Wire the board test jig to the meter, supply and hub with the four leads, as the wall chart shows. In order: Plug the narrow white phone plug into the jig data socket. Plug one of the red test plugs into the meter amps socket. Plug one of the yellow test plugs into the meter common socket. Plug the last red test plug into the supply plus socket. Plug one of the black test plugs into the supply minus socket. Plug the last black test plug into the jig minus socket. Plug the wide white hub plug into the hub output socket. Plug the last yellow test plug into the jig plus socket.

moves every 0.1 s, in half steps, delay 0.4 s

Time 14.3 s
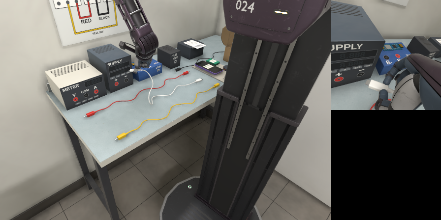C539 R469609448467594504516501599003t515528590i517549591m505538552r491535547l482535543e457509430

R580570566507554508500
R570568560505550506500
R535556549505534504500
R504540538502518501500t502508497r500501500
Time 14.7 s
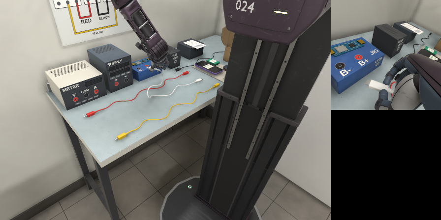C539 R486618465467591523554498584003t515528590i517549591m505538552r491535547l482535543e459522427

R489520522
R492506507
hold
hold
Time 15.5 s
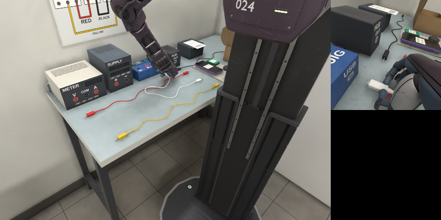C539 R498633481473589538579498561003t516528590i517549592m505538552r491536547l482535543e468539426

hold
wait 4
R492498507501498498500
R485498516500496497500
R481500521500494497500
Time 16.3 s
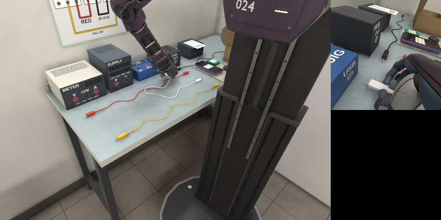C539 R498633481473589538579498561003t516528590i517549592m505538552r491536547l482535543e468539426

R484500521500496497500
R490498513500498497500
hold
hold
hold
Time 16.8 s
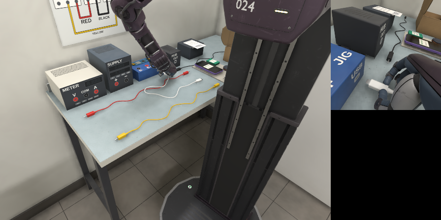C539 R496633483474589537578497562003t516528590i517549592m505538552r491536547l482535543e468539426

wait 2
R500498500
R498498503499498502500
R494498505
R492498507
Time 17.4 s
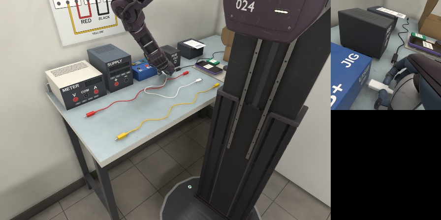C539 R494633486474590536577496563003t516528590i517549592m505538552r491536547l482535543e468539426

R494498505
hold
hold
hold
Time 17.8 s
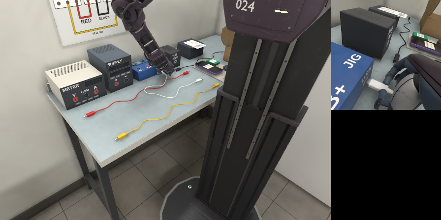C539 R494633487474590535577497564003t516528590i517549592m505538552r491536547l482535543e468539426

hold
hold
R491498506t503510495i501490494m500500501
R486498509t504517491i502484489l500500501
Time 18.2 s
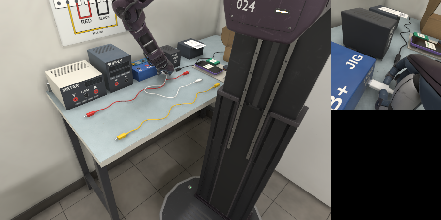C539 R493633487474590535577498564003t515528590i517549592m505538552r491536547l482535543e468539426

R480498513t504521487i503480485e502498504
R480498513i503480484e504498505
R484496511t505522486i505479484e502498504
Ri505479484l500500499
hold
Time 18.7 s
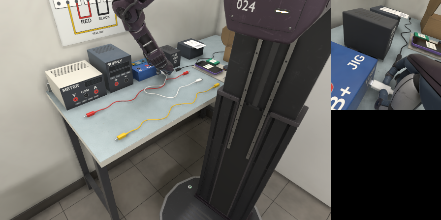C539 R492633488474590535577497564003t515528590i517549592m505538553r491536547l482535543e468540426

hold
R495496504
R500498500t504516491i504483489
Rt501506497i501494497
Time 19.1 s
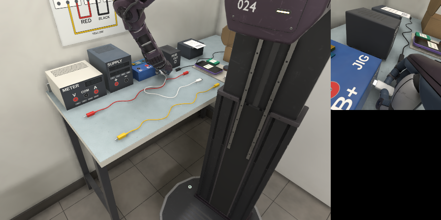C539 R491634488474590535577498564001t514530590i515549592m505538553r491536547l482535543e469540426

R498498499t499499500i500501500
Rt499497500i500503500
Rt499494501i499505500
R501498498t499488501i499511499m500499504r500498502l501499503
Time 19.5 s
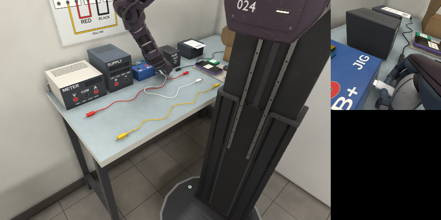C539 R491634489473590535577498564001t515530590i515549592m505538553r491536547l481535543e469539426

Rt499491501i499508500m500500505r500499503l500499503
Rt500495500m500500505r500498506l501498505
R504498495m500500505l500499502
R509500492502498501500m500499504r500500503l501498503
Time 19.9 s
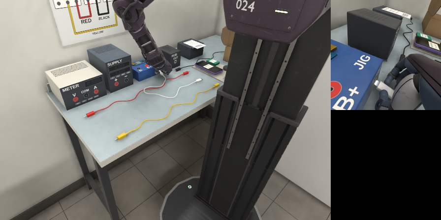C539 R491634489473590535577497564006t514527590i515552592m505538553r491536547l481535543e469539426

R516502485504496505500m500499503r500500502l501499502
R522504481504496508500r500500502
R520506480504496508500l500500501
R512504487501496506500r500500501
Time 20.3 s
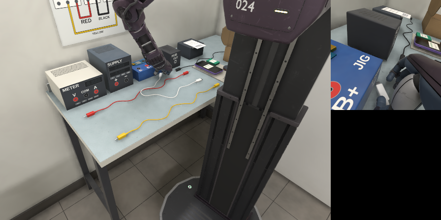C539 R491634489473590535577497564018t514518591i514560592m505537559r492534553l482533547e469539427

hold
Rl500501501
R500498497
hold
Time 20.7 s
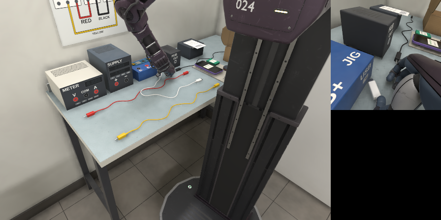C539 R494634486469588537575499566017t514518591i514560592m505536562r492534555l482532549e470540427

R498498499501512498500t500503499i500498499
R494498501501532498500t500505498i501495498m500500498r500500498l501500498
R487498500502546501500t500502499i500498499m500500501r500499500l501500500e486494492
R484500498502548501500t500503499i500497499m500500499r500500499l500500499e495490504
R486500499500546500500t500499501i500500501m500500501r500500501l500500501e507488518
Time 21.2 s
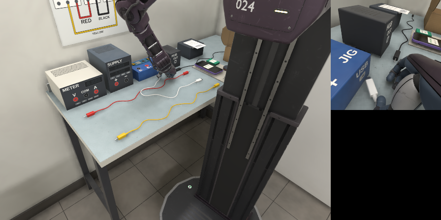C539 R495635485467587536574500567017t514518591i514560592m505536562r492534555l482533550e471541427

R490500500500548500500t500502500i500497500m500500499r500501499l500500499
R490504500500546500500t500500501i500499500m500500501r500500501l500500501
R494514498498530499500t500499501i500501501
R497520498498514499500t500504501i500496501
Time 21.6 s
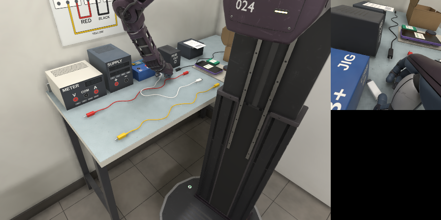C539 R493635486476587543587500549012t514522589i514557590m505536562r492533555l482533549e469540426

R500514497
hold
Rt500503500i501495500
R504504498i501495500
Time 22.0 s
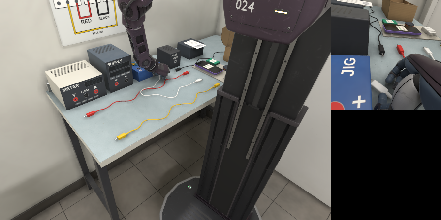C539 R491636487491587548598500520011t514523590i515556591m505536562r492534555l482533550e473540430

Ri501495500
Rt499501499i500498499
R501504498t499504498i500496498m500500498r500500498l500500498
Rt500509496i501492495m500500497l501500498
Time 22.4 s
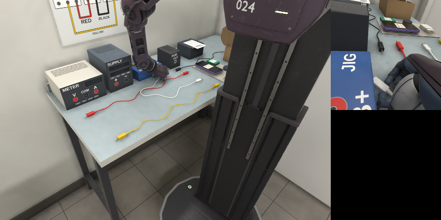C539 R490638487492587548598500518006t515525590i515551592m505536562r492534555l482533550e475542430

Rr500500497
R501500496499498502500m500500497l501500498
R508492489499494502500m500500497r500500498
R515482484500486500500
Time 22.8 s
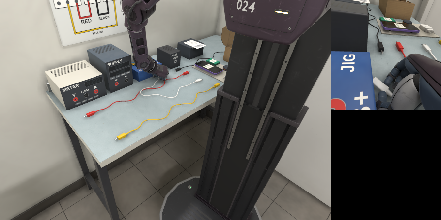C539 R491638487492587548598499518005t515525590i515549591m505536562r492534555l482533550e475542430

R519480482503472500500t500506498i501493497m500500497r500500498l500500498
R522482484503460500500t501503499i501496498r500500498
R522486484500456500500t500502500i500497499m500500498r500500498l500500498
R521488486498460499500m500501499r500501498l500501499
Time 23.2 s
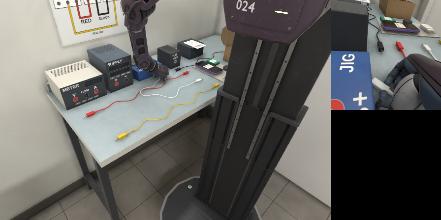C539 R491638487491587548598500519003t515527589i515549591m505536558r492534552l483533547e474541430

R521488486498458499500l500501499
R520488487500454500500t501504499i501496499
R513492490499464502500
R504498491499482502500
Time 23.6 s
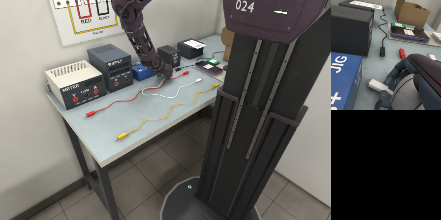C539 R494635484482587546592499538003t515527590i515548591m505536555r492533550l482533546e468539426

hold
hold
hold
R496498505510498490500
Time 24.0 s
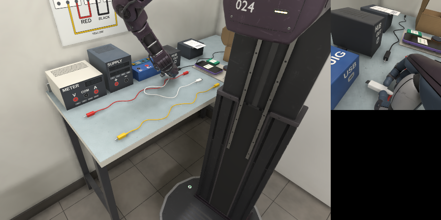C539 R498633482469587537576499565003t515527591i516548592m505537554r492534549l482534544e469539427

R490498510519496479500
R484498511523496473500e498524476
R484498511526498472500
R489496512526498472500
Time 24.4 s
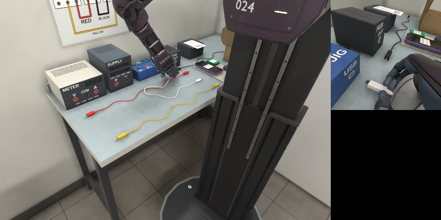C539 R498633481468587537575500566003t515527591i516548592m505537554r492534549l482534544e469539427

R490498510523496473500
R494498505515498484500
hold
R501498498501500498500
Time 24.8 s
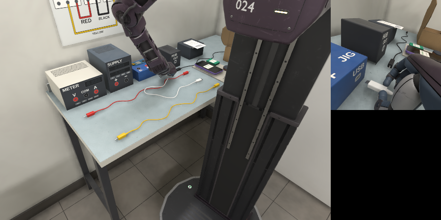C539 R496632484481586548572479566003t515527591i516548592m505537554r492534549l482534544e469543423

hold
hold
hold
R500498500503500500500
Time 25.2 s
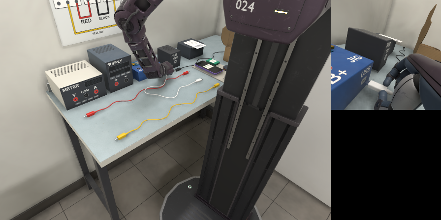C539 R495632486490582557567463564003t515527591i516548592m505537554r492534549l482534544e470547420

R498498503504500498500
R494498505
R491496508
R494496505
hold
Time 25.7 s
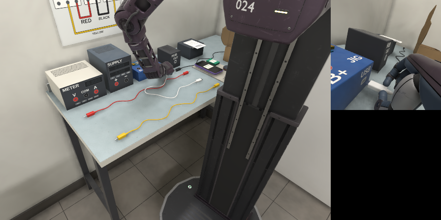C539 R495632486491581558567462564003t515527591i516548592m505537554r492534549l482534544e471547420

hold
hold
hold
hold
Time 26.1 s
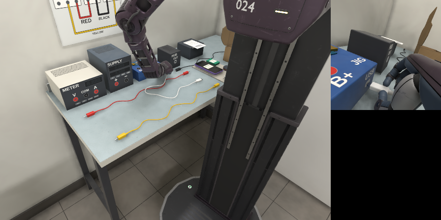C539 R494632488492581558567461564003t515527591i516548592m505537554r492534549l482534544e471547421

R504502491496506505500
R506504482493512512500
R503506480485520524500
R496508482480526530500
R494508485476530535500t500505498i501495498r500501500
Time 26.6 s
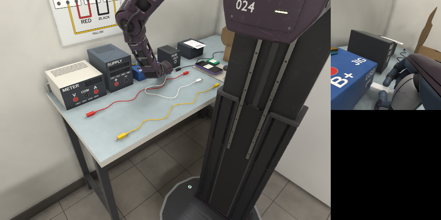C539 R493632488491581558567461564003t515527591i516548592m505537554r492534549l482534544e471547421

R494510485477530533500
R494512488482522527500
R497516490488514519500t500504499i500496498
R499510494t500501499i500499499
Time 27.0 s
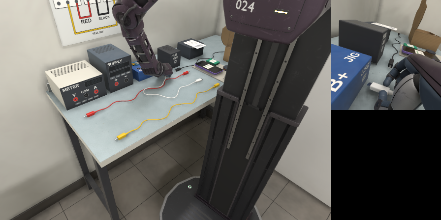C539 R494634485487584552578476558003t515527591i516548592m505537554r492534549l482534544e469544423

R501504496498502503500t500499500i500501500
R500500497t500496500i500504500
Rt500494501i500506500
Rt500495500i499508500m500499504r500499502l500500501
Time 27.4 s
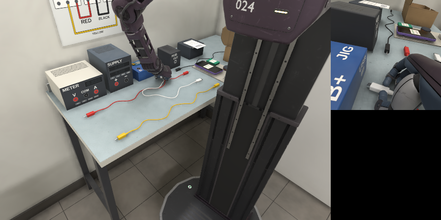C539 R492636483478587544589499546003t515527591i516548592m505537554r492535549l482534544e468540426

Rt500499500i499505500m500500505r500499504l500500503
Rt500502500m500500505l500499503
Rt500502500m500500504r500500503
Rm500500503l500500501
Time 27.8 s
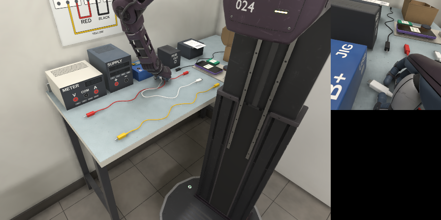C539 R492637483478587543589501545010t515522591i516552592m505537554r492535549l482534544e469540426

Rr500500502l500500501
Rm500500501l500500501
Rl500500501
Rr500500501l501499502
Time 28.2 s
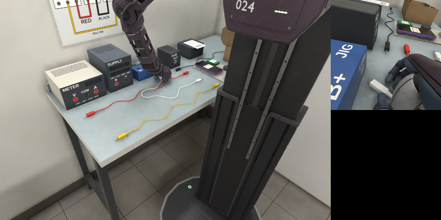C539 R492637483478587543589500545011t515523591i515556592m505537560r492534553l482533547e469540426

R500498493500508500500
R500500487500520500500
R498500483500528500500
R499500482500532500500
R499500484500526500500i499499500
R500500490500516500500
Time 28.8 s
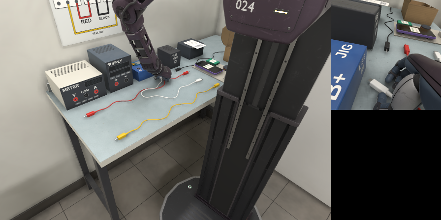C539 R492637483478587544589500545011t515523591i515556592m505537562r492534555l482533549e469540426

hold
Ri500500499
hold
Rt500505500i501495500
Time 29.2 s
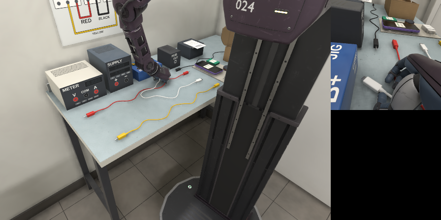C539 R492638480487587547597500526010t515523591i515556592m505537562r492534555l483532550e469539427

Ri500496501
Ri500496501
Ri500495500
hold
Rt500501500
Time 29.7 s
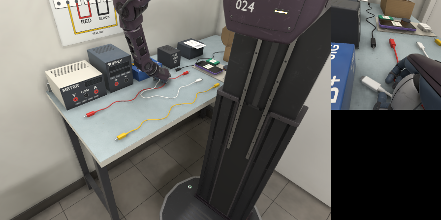C539 R492638479488587547597500523009t515524591i515555591m505537562r492534555l483532550e469539427

Rt500502498i501495498
Rt501510494i502489493m500500498r500500498l500500498
Rt501511494i502489493m500500497
Rt500506497i500494497r500500497l501500498
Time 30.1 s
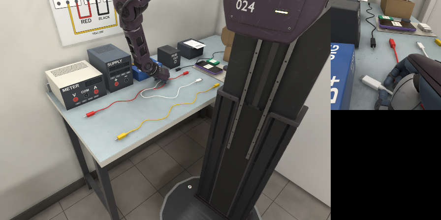C539 R492638479488587547597500523002t515528591i515549592m505537562r492534555l483532550e469539427

Rt500504499i498496499m500500497l501500498
Rr499500498
Rt501503499i501496499m500500497r499500498l500500498
Rt501503499i501497499r500500498l500500498
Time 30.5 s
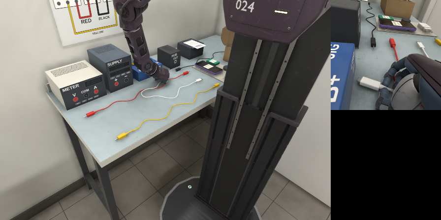C539 R492638479488587547597501523000t515531589i518544590m505537560r492534554l482532549e469539427

R502494497500498500500t500502500m500500498r500501498l500501499
R508486493500494500500i500498499
R512480497501486498500m500500501l500501500
R515482504501474498500
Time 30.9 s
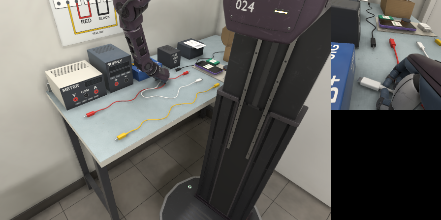C539 R492638479488587547597500523000t514531590i516544591m505537557r492534552l483532547e469539427

R517488510501464496500t501502499i500498499m500500502r500500501l500500501e490508483
R519492512501462496500r500500502
R517492510501460496500t500501499m500500502l500500502
R518490513501460498500m500500502r500500502
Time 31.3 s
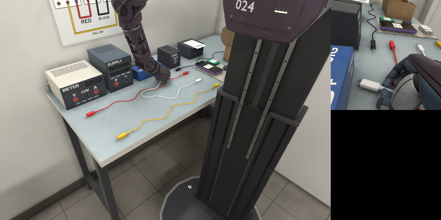C539 R493636479487587547597500526000t514530590i516544592m505537555r492535550l482533545e468537427

R513492510500468500500t500501500i500499500m500500502
R505496504500484500500l500500501
Rm500500501r500499501
Rm500500501
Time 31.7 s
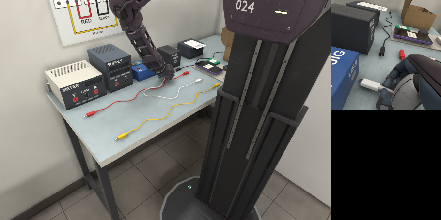C539 R496634482478588543586497550000t514530590i516545592m505537558r492535551l482533546e467539425

hold
Rm500500501l501500501
R501498498501498498500
R501498498508494496500r500500501
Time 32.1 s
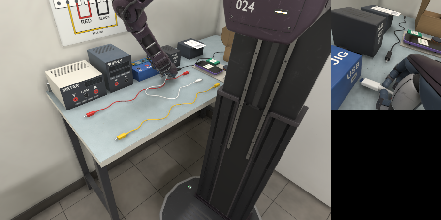C539 R497633483472588539578497562000t514530591i516545592m505536559r492535553l482534548e469540426

R500498497518490493500
R500496497524488491500
R498496499526488489500e512528484
R500496500527488488500
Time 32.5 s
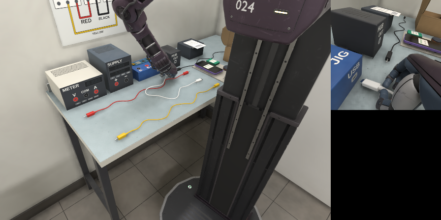C539 R497633483473588539578497562000t514530591i516545592m506536560r492534554l482533549e469540426

R500498500526488489500
R500500497516492495500
R500498497
R501496498503500500500
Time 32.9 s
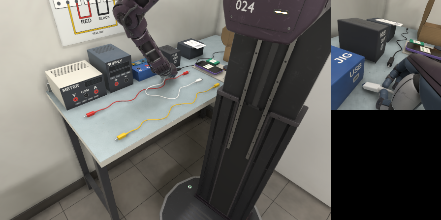C539 R497633484474583549573484567000t514530591i516545592m506536560r492534554l482533549e470544423

hold
hold
hold
R494500485494518505500
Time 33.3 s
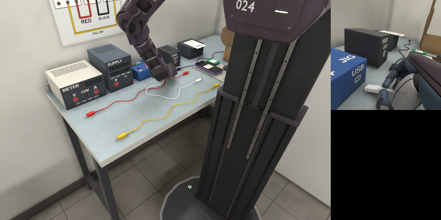C539 R497633484475578557568473568000t514530591i516545592m506536560r492534554l482533549e472548421

R488502473487538510500
R481504465484548515500
R479504464482550517500
R481504465484550515500
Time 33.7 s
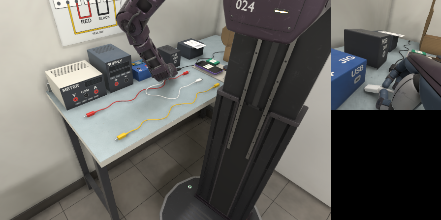C539 R497633484475578557568472568000t514530591i516545592m506536560r492534554l482533549e472548421

R483502467484550515500
R484504465484548515500
R484504468485546514500
R488512476490532510500
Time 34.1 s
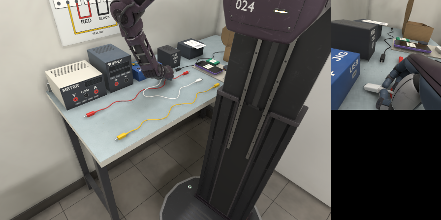C539 R494634479484582555587484547000t514530591i516545592m506536560r492534554l482533549e467541423

R495516486495516506500m500500501
R502514491498506503500t500497500i500504500
Rt499490501i498513500m500500502r500500501l500499501
Rt499486501i498518500
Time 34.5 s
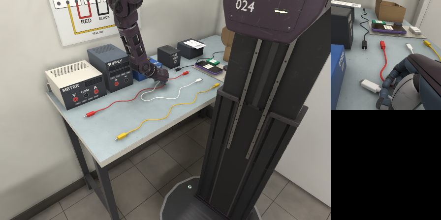C539 R491635473493586550598496521000t514530591i516544592m506536560r492534554l482533549e465535426

Rt499488501
hold
Rt500496499
Rt500497499
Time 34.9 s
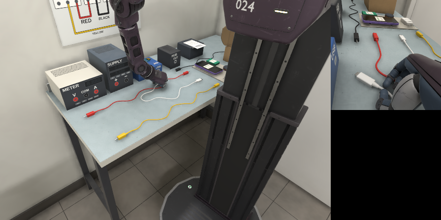C539 R490637470495588548600501510002t514528591i515549592m506536561r492534555l482533549e467537427

Rt500499499
hold
hold
R500498510501506498500t500501500i500498499
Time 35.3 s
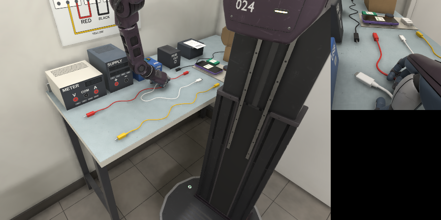C539 R490637470495588548600501510020t513516591i514562592m506536562r492534555l482532550e467537427

R500498520501512498500t500504500i500496499m500500499r500500499l500500499
R499498527500514500500t501505500i501495500m500501500r500500501l500501500
R499498524500514500500i501496500
R500502517500512500500t500503500r500500501l500500501
R500508510t500502500i500495500
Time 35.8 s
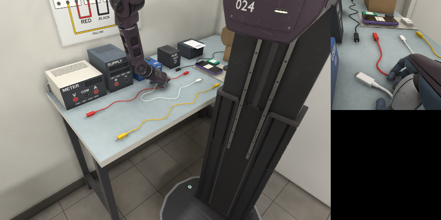C539 R490637471495588548600500509021t513515590i514562592m506536562r492534555l482532550e467537427

Rt500502500
Rt500503501i500496501
Rt500504500i500495500
Rt500504500
